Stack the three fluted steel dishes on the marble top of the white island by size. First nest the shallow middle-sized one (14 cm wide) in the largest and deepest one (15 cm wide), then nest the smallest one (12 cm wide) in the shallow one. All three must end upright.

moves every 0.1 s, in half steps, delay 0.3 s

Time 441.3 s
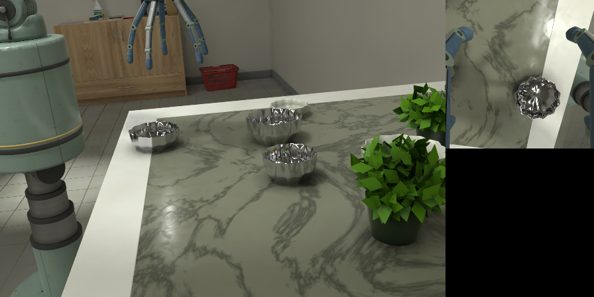C521 R466541526500600500423500564182t500400692i595469692m559581692r441581692l405469692e421436531

hold
Ri504499499l496499499
Ri515495493l485495493
Ri527491486l473491486
Ri530490483l470490483
Ri525492483l475492483
Ri515495488l485495488
Ri506498495l494498495
Ri505498495l495498495
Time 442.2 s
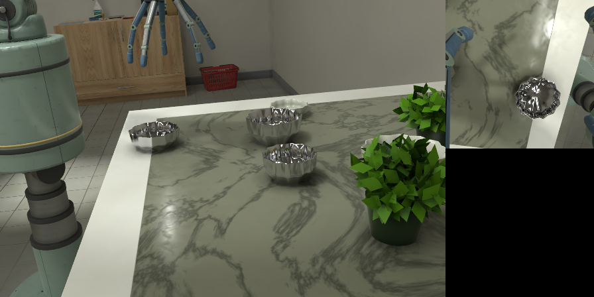C521 R466541526500600500423500564182t500400691i623460678m559581692r441581692l377460678e421436531

hold
R496508506502506498500t500506500m497495500r503495500
R491520518506516498500t500512500m493491500r507491500
R483536527508526496500t500511500m493491500r507491500
R477548537510534494500t500500501i499500501m499499500r501499500l501500501
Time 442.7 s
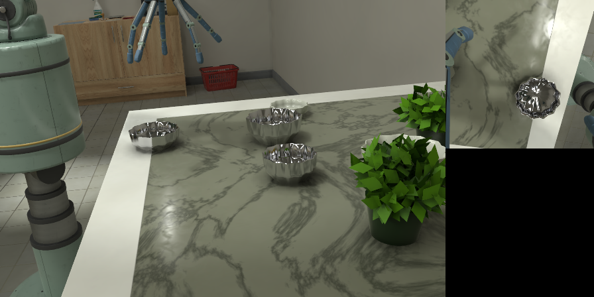C521 R466541526500600500423500564182t500400691i638455666m559581692r441581692l362455666e421436531

R470558547512536490500t500507502i495502505m496494502r504494502l505502505
R466566551512536490500t500500499i499500500m499498500r501498500l501500500
R466574553512536490500t500501498i501500499l499500499
R466578553512538488500t500501500i502499498m500499500r500499500l498499498
R468582549511538486500t500514502i495502505m494491501r506491501l505502505
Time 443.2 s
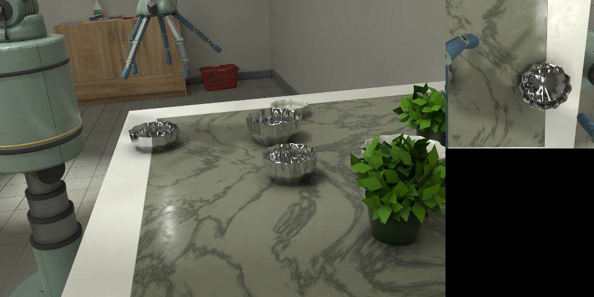C521 R461551534505600506440498580164t500411693i637455667m552571692r448571692l363455667e416440527

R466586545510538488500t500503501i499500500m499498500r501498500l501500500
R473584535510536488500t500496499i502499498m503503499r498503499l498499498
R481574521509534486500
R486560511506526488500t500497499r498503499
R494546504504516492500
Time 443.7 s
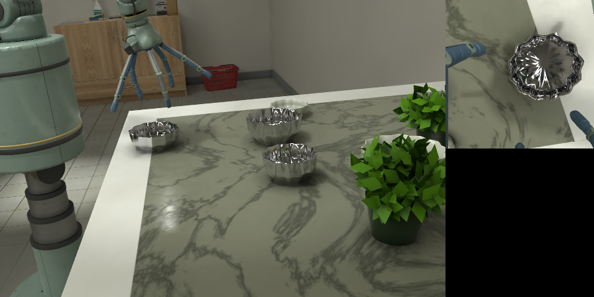C521 R453572548517598511469494595145t500421693i634456669m546564693r454564693l366456669e419447531

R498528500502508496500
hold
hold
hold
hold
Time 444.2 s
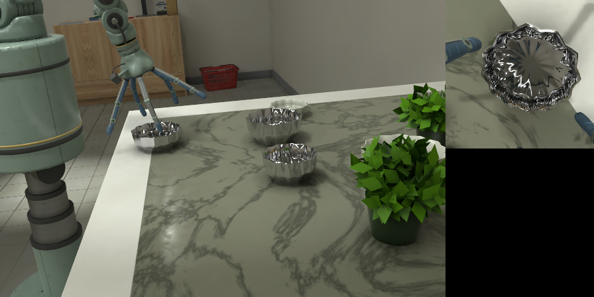C521 R450586551526596512488491599159t500414692i638455665m550569692r450569692l362455665e427458537

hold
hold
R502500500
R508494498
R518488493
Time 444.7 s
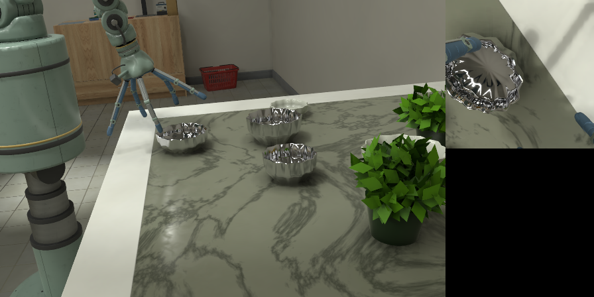C521 R450586551527596512489491599159t500414692i638455665m550569692r450569691l362455665e427459537

R534490487500498500500
R547496482500496500500
R561500476500494500500
R569500473500494500500
R567506472
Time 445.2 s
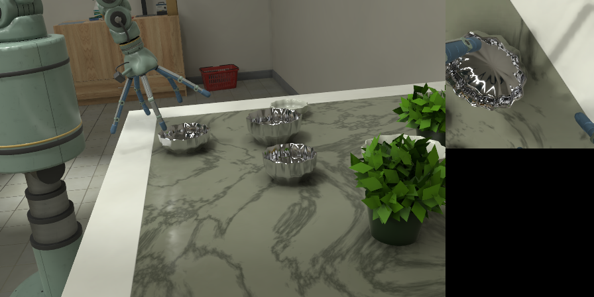C521 R454585550527596512488491599159t500414692i638455665m550569692r450569691l362455665e426457535

R557516476498496498500
R535530485
R514538495
R504534500
R500526502
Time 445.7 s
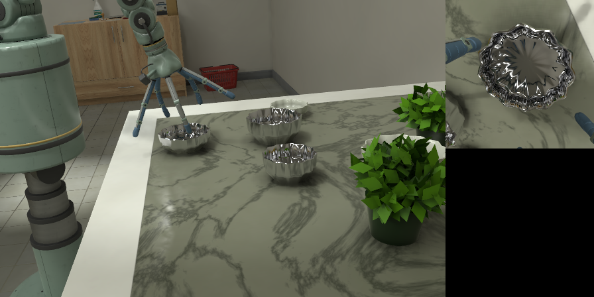C521 R470586544526596514483490598159t500414692i638455665m550569692r450569691l362455665e428464525

R498514500
hold
R500500500500500500500
hold
hold
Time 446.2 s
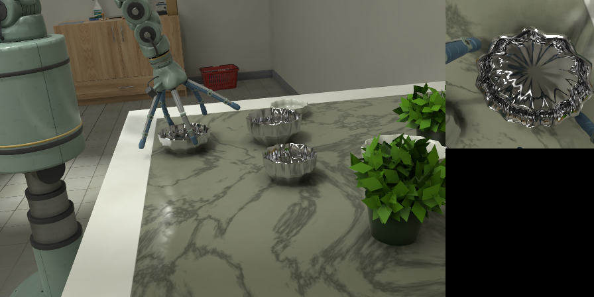C521 R472594543526596513483491598159t500414692i638455665m550569692r450569691l362455665e431470525

Rt500508500m497496500r503495500
Rt500514500m494492500r507491500
Rm494491500r507490500
Rm494491500r507490500
Rt500491500m501501500r507490500
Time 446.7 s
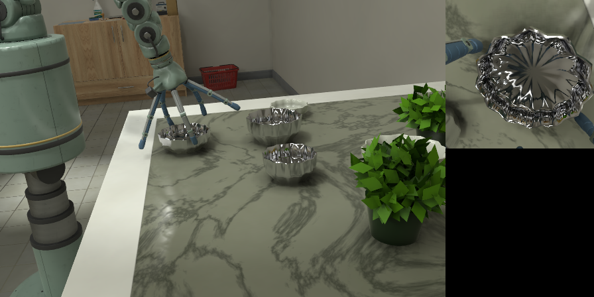C521 R472594543526596513483491598151t500419692i638455665m549567692r452566691l362455665e431470525

Rr507490500
Rr507490500
Rr507490500
Rr507490500
Rt500517500i498501502m496494500r503496499l502501502
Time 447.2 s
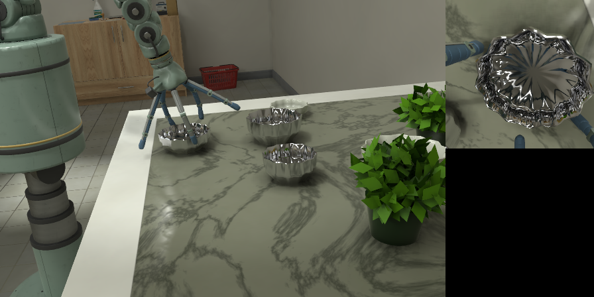C521 R472594543526596513483491598135t500418692i638455665m546563692r464550691l362455665e431470525

Rt500509500i500500499m499499500r501499500l501500500
Rt500510500i500500499m497496500r501499501l500500499
Rt500507500i500500501m495494501r504495500l500500501
Rt500516500i496501504m490487501r508488498l504501504
Rt500524499i492503507m485480500r512484496l508503507
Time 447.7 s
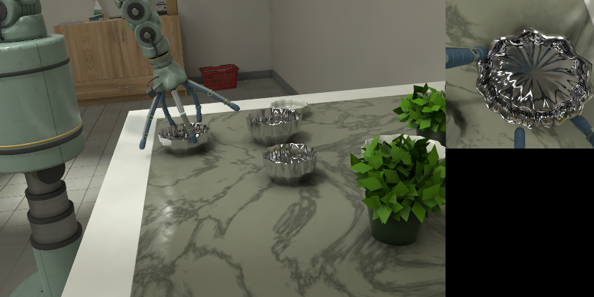C521 R472594543526596514483491598121t500426692i637455666m545562692r471540691l363456667e431470525

Ri491503507l509503507
R500498500t500527499i491503507m481475499r507490498l509503507
R500496500t500525499i491503507m479473499r504494499l509503507
R500492500i491503506m479473499l509503506
R500488500i490503506m480475500l510503506
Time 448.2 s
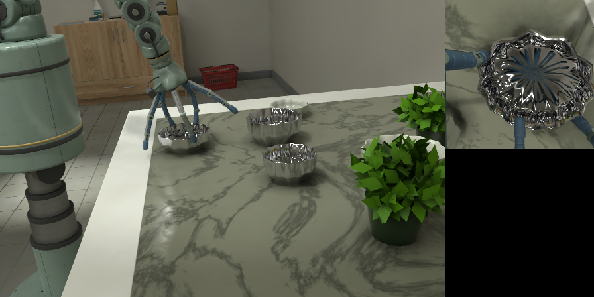C521 R472594543526596514483491598104t500431691i629458673m545562691r483523688l372458673e431471525

R500488500i490503506m480476500l510503506
Rt500523499i491503505m479475500l510503505
Ri491503505m478475500l509503505
Ri492503504m478475500l508502504
Ri494502504m477475500l506502503
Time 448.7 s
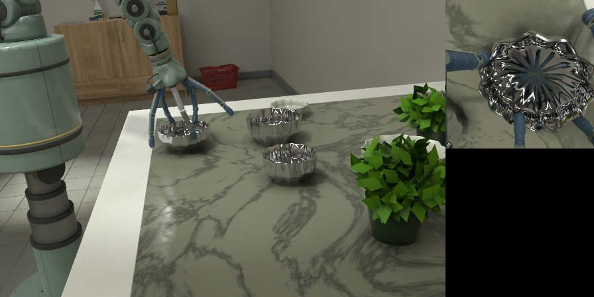C521 R472592543526595513483491598100t500433691i613463683m546563691r487518687l387463684e431469525

R500494500i496501502m477475500
R500480500m477476500
R500460500t501523499m477476500
R502438498500502502500m475475499
R512422498500506500500t501523498m474475499
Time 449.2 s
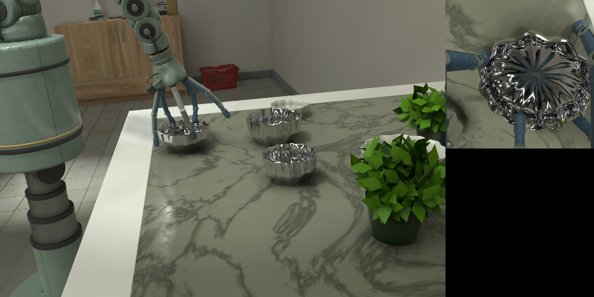C521 R472591543526596514483491598100t500433691i603467689m546563691r487518687l397467689e431469525

R536418499500510500500t501523498m475476499
R562422500500516500500t501524498m476478500e511454530
R590446503500520500500t501524498m475478500
R608472502500524500500t501524498m475478500
R614492500500526500500t501524498m474478499
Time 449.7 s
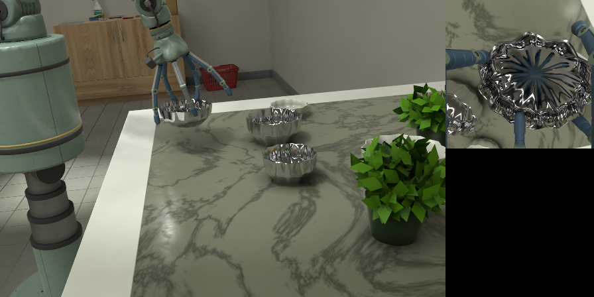C521 R477574543527596512488491599099t500432692i602467689m545562691r487518687l398467689e426457527

R616496498498528500500t501524498m474478499
R616498498496528500500t501523498m473478499e589534579
R618498498496528498500t501523498m473478500e588534569
R616502496496526496500t501524498m473479500e584544553
R608504500498526498500t501524498m473479500e575556539
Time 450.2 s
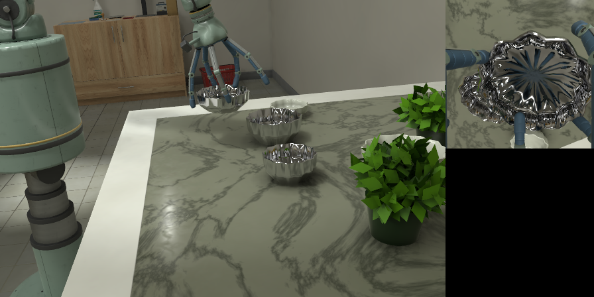C521 R504568543527596507511490599099t500432692i602467689m545563690r487518687l398467689e440459541

R592512501498522498500t501524498m472479500e561568528
R574518501498516496500t501524498m472479500e543572520
R548522500500512496500t501524498m472479500e526558503
R526522499t501524498m472480500
R510516496500504498500t501524498m472480500
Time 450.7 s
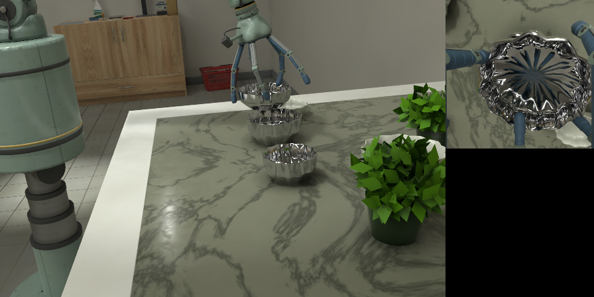C521 R531570544527596500531491595099t500432692i602467689m545562691r487518687l398467689e461472555

Rt502524498m471480499
Rt502523498m471480499
Rt502523498m470481500
Rt502524498m470481500
Rt502524498m470481499
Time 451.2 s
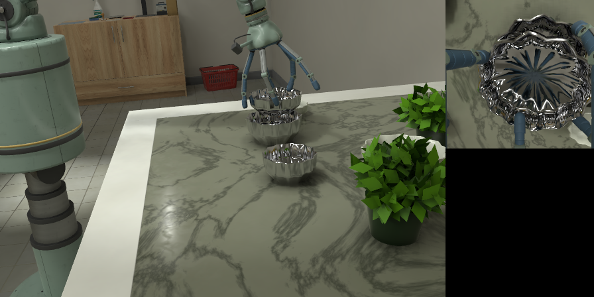C521 R537573544529596498536491593099t500432692i602467689m545562690r487518687l398467689e465483556

Rt502524498m469481499
R500498498t502524498m469482500
Rt502524498m469482500
R500498498t502524498m469482499
Rt502523498m468482499
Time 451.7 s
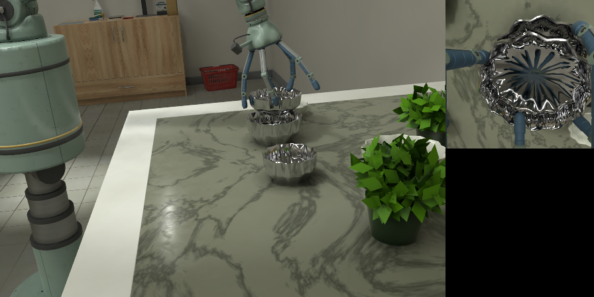C521 R537573544529596498536491593099t500432692i602467689m545562690r487518687l398467689e465482556

Rt502523498m468482499
Rt502524498m468482499
R500504500t502524498m468482500
R500518500t502524498m468482500
R500530500t502524498m468483500
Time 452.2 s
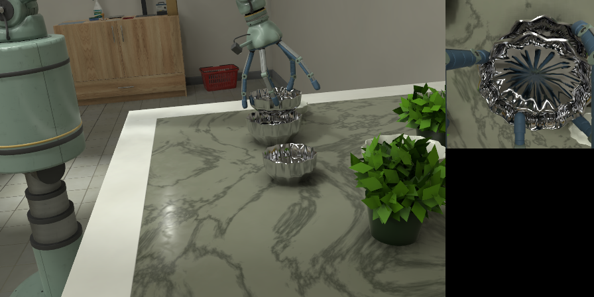C521 R537573544529596498536491593099t500432691i602467689m545562690r487518687l398467689e465482556

R500536502t502524498m468483500
R500534502t502524498m468482500
R498532500t502524498m468482500
R498526500t502524498m468482500
R500520500t502524498m468482500
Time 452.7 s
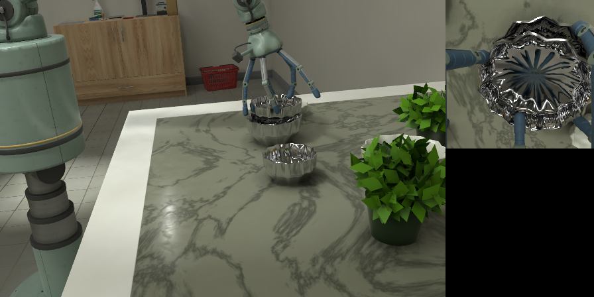C521 R537579544529596498536491593099t500432692i602467689m545562690r487518687l398467689e465486556

R500510500t502523498m468483500
Rt502523498m468483500
Rt502523498m468483500
R500500500t502523498m468482500
Rt502523498m468482500
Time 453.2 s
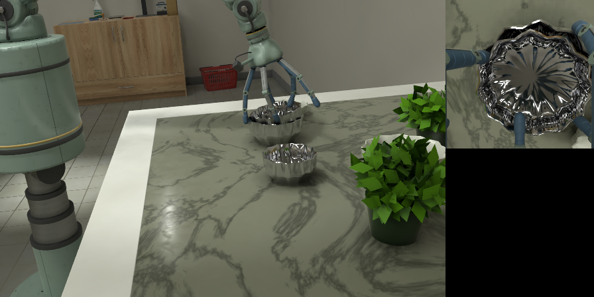C521 R537585544529596498536491593099t500432691i603467689m545563690r487518687l398467689e466491556

Rt502523498m468482500
Rt502523499m468482500
R500500500t502523499m468483500
R500504500t502517499m481482501
Rt501506500m492495501
Rt500499500m500501500
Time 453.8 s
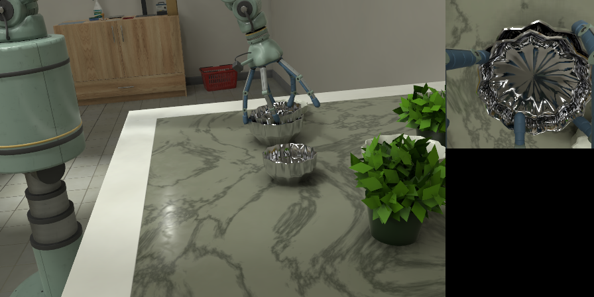C521 R537585544529596498536491593099t500432691i603467689m545563690r487518687l398467689e466491556

Rt500499500m501501500r499501500
Rt500499500m501501500r498502500
Rt500499500m501502500r498503500
Rt500494500i510497495m503503500r494509501l490497495
Rt500487500i522493487m505507500r486519503l481494490
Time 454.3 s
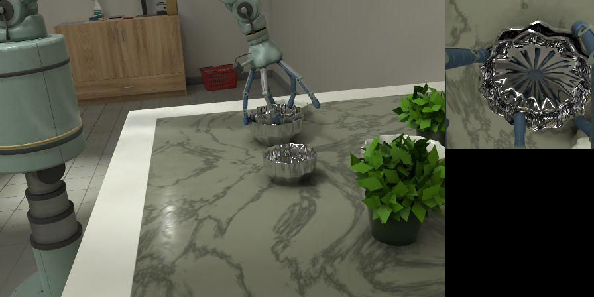C521 R537585544529596498536491593103t500429691i603467689m547564690r487519687l398467689e466492556

Rt500482500i524492486m507510501r480527504l480494489
Rt500486500i521493485r480528503l482494488
Rt500494500i513496490m502502501r484522501l484495488
Rt500501500i508497493m499498501r487517500l488496490
Rt500503500m498497500r492511499l493498494
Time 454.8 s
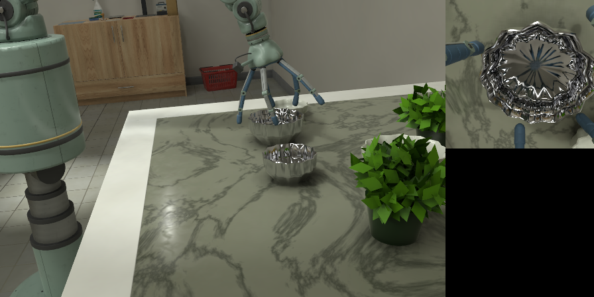C521 R537585544529596498536491593136t500415692i624460677m553572691r471539691l380461680e466492556

Rt500503500m497496500l497499497
Rt500503500i501500499m497496500
Rt500504500m498497500
Rm498497500
Rt500502500
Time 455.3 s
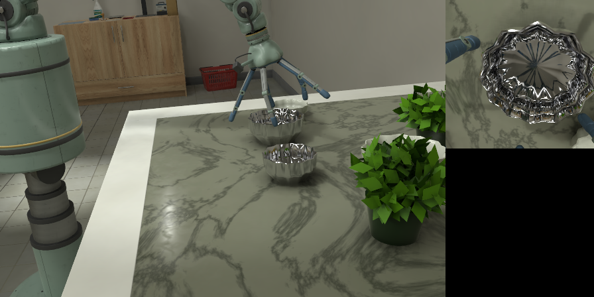C521 R537585544529596498536491593160t500413692i637455666m552571692r451567691l362455666e466492556

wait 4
R500500502
hold
hold
hold
R498480500
R498458498t500501500m499498500r502497500
R499438486500502498500t500504500m497496500r503496500
